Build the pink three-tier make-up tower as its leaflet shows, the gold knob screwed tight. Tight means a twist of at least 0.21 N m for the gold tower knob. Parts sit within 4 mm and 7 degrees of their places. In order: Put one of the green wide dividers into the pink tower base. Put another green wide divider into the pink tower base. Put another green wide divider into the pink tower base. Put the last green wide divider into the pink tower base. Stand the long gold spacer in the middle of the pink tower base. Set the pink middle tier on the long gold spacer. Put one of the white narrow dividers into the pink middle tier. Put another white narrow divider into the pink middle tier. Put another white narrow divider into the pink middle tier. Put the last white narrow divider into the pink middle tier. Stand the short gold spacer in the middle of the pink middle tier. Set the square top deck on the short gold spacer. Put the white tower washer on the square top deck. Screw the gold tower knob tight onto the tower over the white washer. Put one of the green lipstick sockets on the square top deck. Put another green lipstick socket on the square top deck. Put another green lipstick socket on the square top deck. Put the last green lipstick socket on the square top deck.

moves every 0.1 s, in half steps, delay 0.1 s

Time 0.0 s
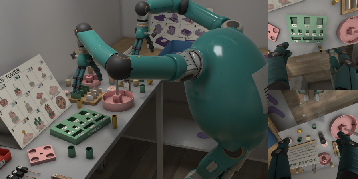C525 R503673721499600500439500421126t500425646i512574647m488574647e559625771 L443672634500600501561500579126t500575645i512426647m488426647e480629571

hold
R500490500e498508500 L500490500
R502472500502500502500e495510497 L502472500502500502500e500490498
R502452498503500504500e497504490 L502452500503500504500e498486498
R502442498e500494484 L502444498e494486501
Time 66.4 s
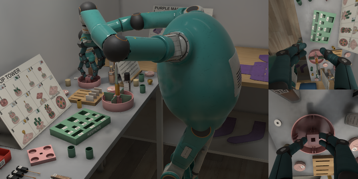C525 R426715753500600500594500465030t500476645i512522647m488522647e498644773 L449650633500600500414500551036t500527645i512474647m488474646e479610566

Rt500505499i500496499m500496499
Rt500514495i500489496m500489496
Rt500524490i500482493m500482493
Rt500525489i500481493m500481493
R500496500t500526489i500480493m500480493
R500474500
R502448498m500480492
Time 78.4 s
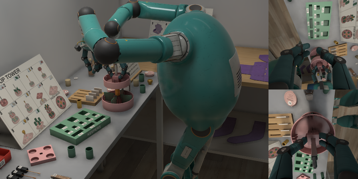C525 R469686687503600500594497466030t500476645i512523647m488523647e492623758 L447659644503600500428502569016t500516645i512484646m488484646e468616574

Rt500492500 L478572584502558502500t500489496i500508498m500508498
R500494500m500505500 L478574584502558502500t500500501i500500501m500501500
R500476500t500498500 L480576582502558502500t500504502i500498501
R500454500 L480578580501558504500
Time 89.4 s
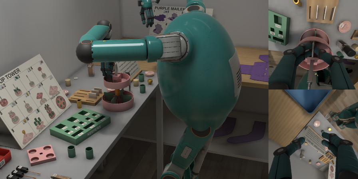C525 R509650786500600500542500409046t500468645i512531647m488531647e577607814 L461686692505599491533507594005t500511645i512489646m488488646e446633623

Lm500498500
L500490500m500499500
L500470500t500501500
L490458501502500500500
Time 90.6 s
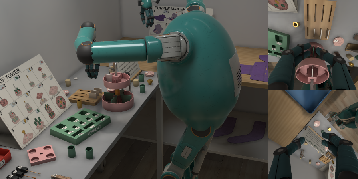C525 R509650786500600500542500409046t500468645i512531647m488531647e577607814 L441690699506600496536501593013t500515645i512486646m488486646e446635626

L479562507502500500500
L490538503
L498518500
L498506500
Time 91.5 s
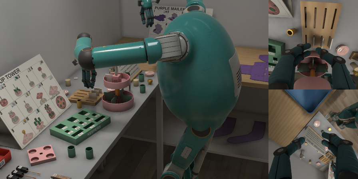C525 R509650786500600500542500409046t500468645i512531647m488531647e577607814 L436702700507600497536500593013t500515645i512486646m488486646e446642628

L502544500
L500542500
L500538500
L500530500
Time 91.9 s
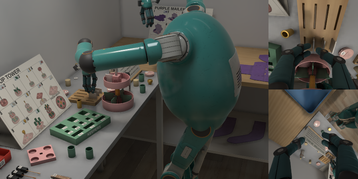C525 R509650786500600500542500409046t500468645i512531647m488531647e577607814 L436710700507600497536500593013t500515645i512486646m488486646e447646629

L500518500
hold
hold
hold
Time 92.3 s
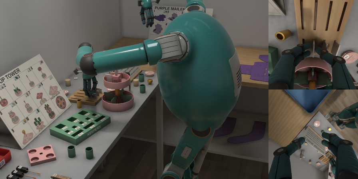C525 R509650786500600500542500409046t500468645i512531647m488531647e577607814 L436715700507600497536500593013t500515645i512486646m488486646e447649629

Lt500496500i500505500m500504500
hold
Lt500496500
L500500500500502500500t500496500i500505500m500504500
Lt500496500i500505500m500504500
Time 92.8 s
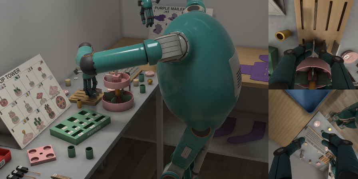C525 R509650786500600500542500409046t500468645i512531647m488531647e577607814 L436714700507600497536500593005t500511645i512490647m488489646e447649629

Lt500496500i500505500
Lt500501500i500500499m500504500
Lt500495498i500505498m500503499
Lt500485492i500512494m500510495
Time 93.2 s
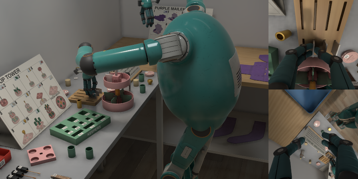C525 R509650786500600500542500409046t500468645i512531647m488531647e577607814 L436714700506600497537500593001t500510646i512492647m488491647e447648629

Lt500476487i500519491m500516492
L500488502t500475485i500520490m500518490
L500466502
L498444498
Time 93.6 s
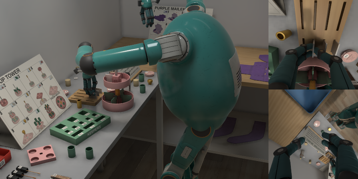C525 R509650786500600500542500409046t500468645i512531647m488531647e577607814 L436713700507600497537500593000t500508645i512493646m488493646e447648629

L499432496500498500500
L500422484500486498500
L497414466501468496500
L495420452501452496500
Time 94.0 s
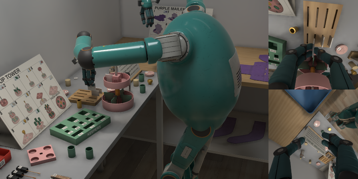C525 R509650786500600500542500409046t500468645i512531647m488531647e577607814 L436697698507600498530500595000t500508645i512493646m488493646e446641627

L496438448501438496500
L500454449499430494500
L505462451499428496500
L517460451502428498500e514470433
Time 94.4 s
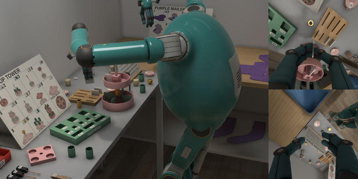C525 R509650786500600500542500409046t500468645i512531647m488531647e577607814 L436685687510599503484499599000t500508645i512493646m488493646e447634614

L533450451504428501500
L556444455505428505500
L580448468505428505500
L595462484500430502500
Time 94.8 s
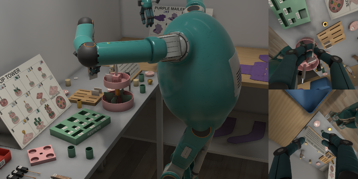C525 R509650786500600500542500409046t500468645i512531647m488531647e577607814 L445674678504599511437494577000t500508644i512493646m488493646e451627599

L598482495493432497500
L584500506491444493500
L557510514493464493500
L531510516495480495500
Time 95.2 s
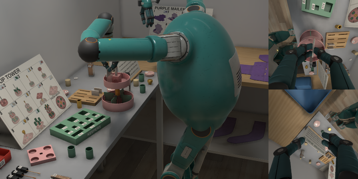C525 R509650786500600500542500409046t500468645i512531647m488531647e577607814 L464671677501600508410497543000t500508644i512493646m488493646e452622598

L514506510497490496500
L505504505
L502502502
hold
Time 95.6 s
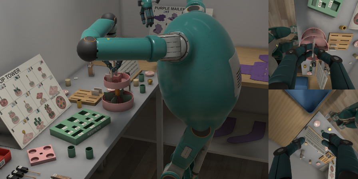C525 R509650786500600500542500409046t500468645i512531647m488531647e577607814 L467672679502600507407500537000t500508644i512493646m488493646e450623602

hold
L500500500500498500500
hold
hold
Lt500478487i500521489m500519490
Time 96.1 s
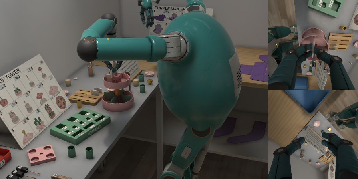C525 R509650786500600500542500409046t500468645i512531647m488531647e577607814 L467673679502600507407500536000t500508644i512493646m488493646e450623602

L498502500498500498500
L498502500497500496500
L498504500497498494500
L498504500497498494500
L498504500497498494500
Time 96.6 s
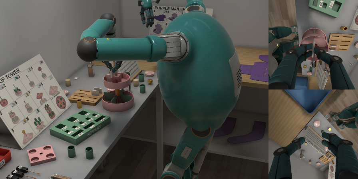C525 R509650786500600500542500409046t500468645i512531647m488531647e577607814 L467673679504600505407502536000t500508644i512493646m488493646e450623603

L498504500497498496500
L498504500495498497500
L498504500495498497500
L498506500497498496500
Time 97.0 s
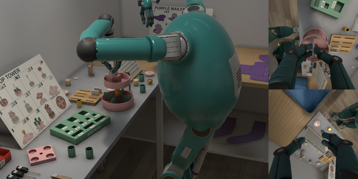C525 R509650786500600500542500409046t500468645i512531647m488531647e577607814 L466674679508600503406507534000t500508644i512493646m488493646e450624604

L498510502
L500512502
L500512502
L500510502
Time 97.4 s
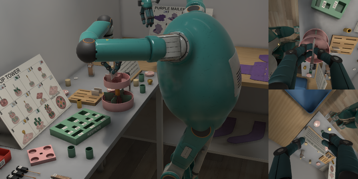C525 R509650786500600500542500409046t500468645i512531647m488531647e577607814 L466676679510600502406509533000t500508644i512493646m488493646e449625604

L500510502
L502510500
L502512500
L500512500
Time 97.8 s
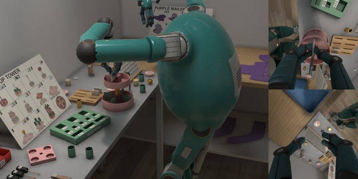C525 R509650786500600500542500409046t500468645i512531647m488531647e577607814 L466678679510600502406508533000t500508644i512493646m488493646e449626605

L500512500
L500510500
L500510500
L500510500e500498500
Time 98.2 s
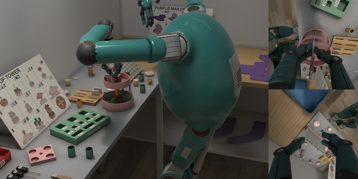C525 R509650786500600500542500409046t500468645i512531647m488531647e577607814 L466681679510600502406509533000t500508644i512493646m488493646e449628604

L500512500
L500510500
L500510500
L500510500
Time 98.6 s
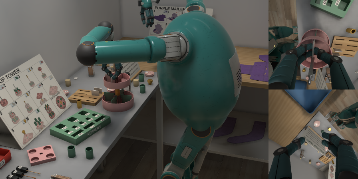C525 R509650786500600500542500409046t500468645i512531647m488531647e577607814 L466683679510600502406509533000t500508644i512493646m488493646e449628604

L500512500
L500512500
L500510500
L500506500
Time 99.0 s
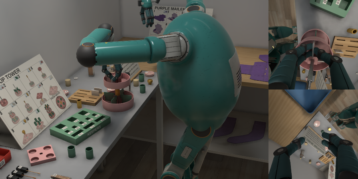C525 R509650786500600500542500409046t500468645i512531647m488531647e577607814 L466685679510600502406509533000t500508644i512493646m488493646e449629604

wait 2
Lt500483491i500516492m500515493
Lt500494498i500506498m500505498
Lt500501500i500499500m500499500
Lt500502500i500498500m500498500
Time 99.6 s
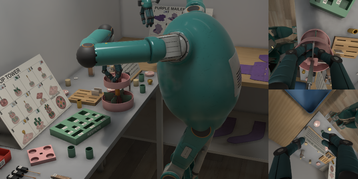C525 R509650786500600500542500409046t500468645i512531647m488531647e577607814 L466686679510600502406509533000t500508645i512493647m488492646e449630604

Lt500503500i500497500m500497500
Lt500504500i500496500m500496500
hold
Li500496500
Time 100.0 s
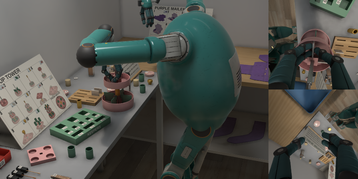C525 R509650786500600500542500409046t500468645i512531647m488531647e577607814 L466686679510600502406508533005t500512645i512490647m488489646e449630604

Lt500502500m500498500
hold
L500496500
L500476500t500501500
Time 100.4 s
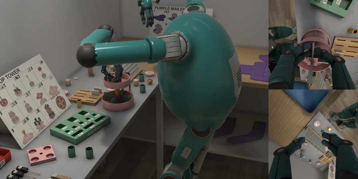C525 R509650786500600500542500409046t500468645i512531647m488531647e577607814 L466686679510600502406508533011t500514645i512486647m488487646e449630604

L496454499500504500500
L478448489504520499500
L454454479508538499500
L430472476510556499500
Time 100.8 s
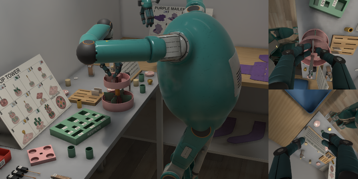C525 R509650786500600500542500409046t500468645i512531647m488531647e577607814 L464678678510600502408508539012t500515645i512486647m488486646e450626603

L412490483508568501500
L402510505500574502500
L405526530493572505500
L434538556493572505500
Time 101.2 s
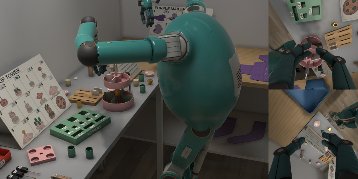C525 R509650786500600500542500409046t500468645i512531647m488531647e577607814 L450674675511599504430505572012t500515645i512486647m488486646e450627601

L467546576497570505500
L492556584502572502500
L505566584506574501500
L508572582508572501500
